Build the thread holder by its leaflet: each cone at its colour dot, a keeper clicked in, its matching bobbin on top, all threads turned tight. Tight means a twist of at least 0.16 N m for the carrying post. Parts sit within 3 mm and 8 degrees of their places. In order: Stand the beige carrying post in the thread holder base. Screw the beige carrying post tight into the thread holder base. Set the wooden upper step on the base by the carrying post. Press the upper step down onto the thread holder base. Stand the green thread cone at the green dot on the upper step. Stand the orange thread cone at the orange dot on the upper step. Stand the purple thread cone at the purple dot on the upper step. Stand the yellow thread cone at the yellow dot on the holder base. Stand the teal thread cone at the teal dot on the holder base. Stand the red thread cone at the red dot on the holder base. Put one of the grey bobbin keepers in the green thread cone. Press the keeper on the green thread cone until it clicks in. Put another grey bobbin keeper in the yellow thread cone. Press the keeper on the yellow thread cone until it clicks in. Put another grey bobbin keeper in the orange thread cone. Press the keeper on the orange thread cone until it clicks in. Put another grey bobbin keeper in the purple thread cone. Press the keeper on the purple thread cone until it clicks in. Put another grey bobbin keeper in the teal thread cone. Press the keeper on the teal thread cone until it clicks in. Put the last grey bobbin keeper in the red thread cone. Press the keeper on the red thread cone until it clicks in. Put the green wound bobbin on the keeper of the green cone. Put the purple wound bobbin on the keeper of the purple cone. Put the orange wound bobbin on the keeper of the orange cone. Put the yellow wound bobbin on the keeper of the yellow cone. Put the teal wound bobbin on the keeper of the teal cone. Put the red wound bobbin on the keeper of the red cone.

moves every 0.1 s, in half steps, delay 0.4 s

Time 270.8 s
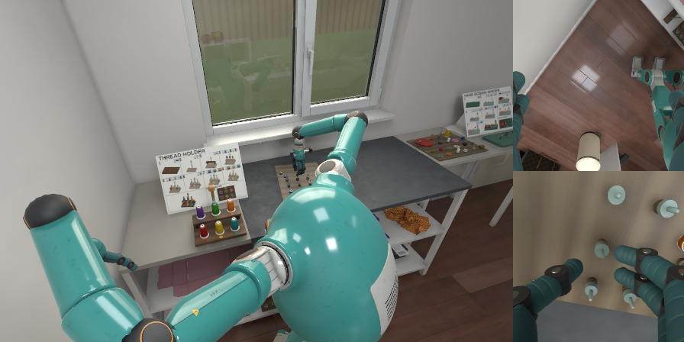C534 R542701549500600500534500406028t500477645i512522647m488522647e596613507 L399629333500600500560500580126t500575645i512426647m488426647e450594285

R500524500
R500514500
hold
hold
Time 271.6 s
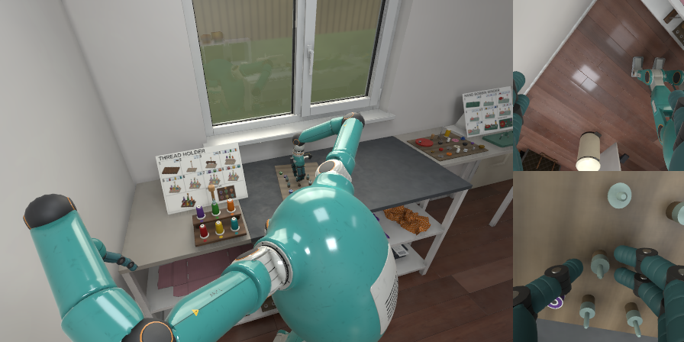C534 R542711548500600500534500406028t500477645i512522647m488522647e594616508 L399629333500600500560500580126t500575645i512426647m488426647e450594285

Rt500505500i500495500m500494500
Rt500505500i500495500m500494500
Rt500505500i500495500m500494500
Rt500505500i500494500m500494500
Rt500500499i500499500m500496500
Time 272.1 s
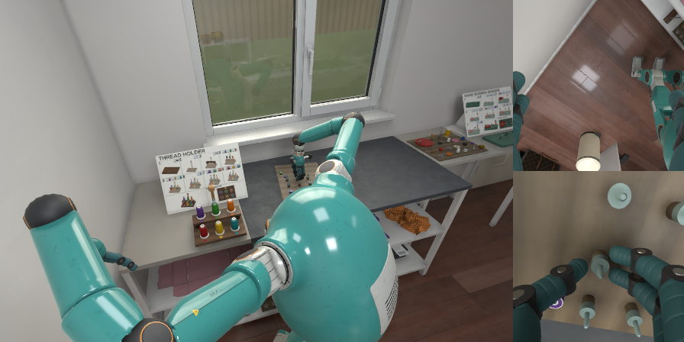C534 R542711548500600500534500406018t500482645i512517647m488516647e594616508 L399629333500600500560500580126t500575645i512426647m488426647e450594285

Rt500505498i500496498m500496498
Rt500510495i500493496m500493496
Rt500512495i500492496m500492496
Ri500492497m500494497
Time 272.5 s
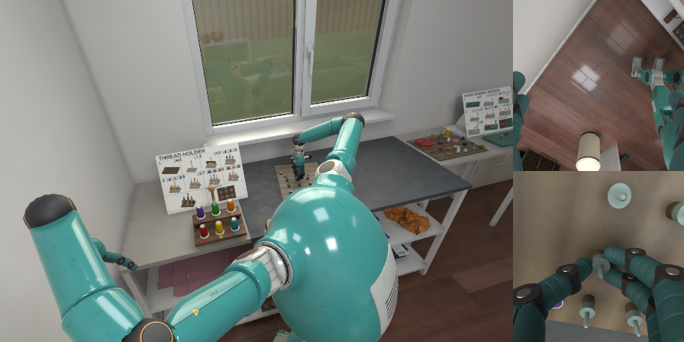C534 R542711548500600500534500406009t500486646i512513648m488511648e594616508 L399629333500600500560500580126t500575645i512426647m488426647e450594285

R500490500i500491497m500494497
R499470498
R486452487500498500500
R466442468500494500500
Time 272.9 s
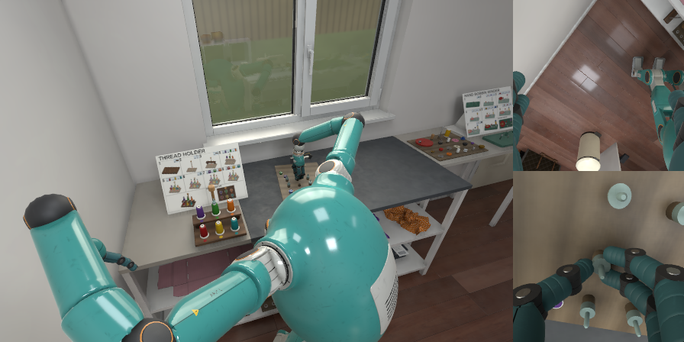C534 R542711548500600500534500406006t500488645i512513646m488509646e594616508 L399629333500600500560500580126t500575645i512426647m488426647e450594285

R444442449497488499500
R425448432497484499500
R412456420499480498500t500511495i500490496m500493497
R411460417499476498500t500512495i500489496m500492497
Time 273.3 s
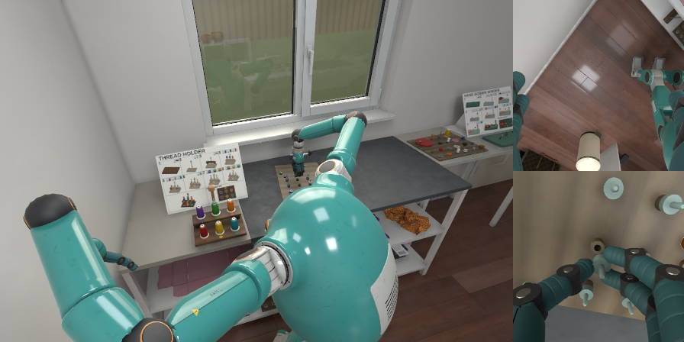C534 R540703546500600500535500406006t500488645i512513646m488509646e595614507 L399629333500600500560500580126t500575645i512426647m488426647e450594285

R411464417497474499500
R412468416498474501500
R412470416497472499500e429506528
R410470415497470499500
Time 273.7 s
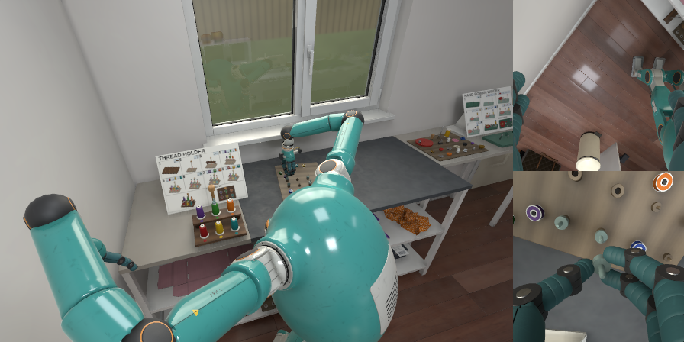C534 R526693533500600500544499410006t500488645i512513646m488509646e593613508 L399629333500600500560500580126t500575645i512426647m488426647e450594285

R408472416497468499500
R410476415497468499500
R410474415497468499500e389504511
R410474415499468498500e385500502
